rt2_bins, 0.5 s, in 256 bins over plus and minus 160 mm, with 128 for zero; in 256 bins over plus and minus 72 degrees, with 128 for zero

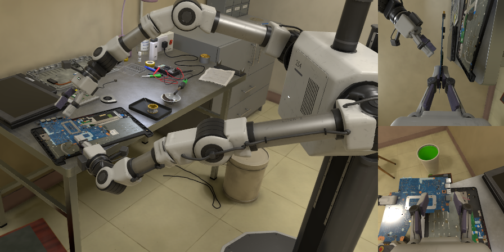R 834 -250 899, 62 38 -69, 49 -87 -4, 57. L 772 -120 856, 48 -88 2, 1 -2 -100, 3. Camera 642 886 1511, -18 -85 -50, -98 15 10

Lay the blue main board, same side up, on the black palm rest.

0 132 130 107 129 128 128 104 128 128 128 128 128 128 254
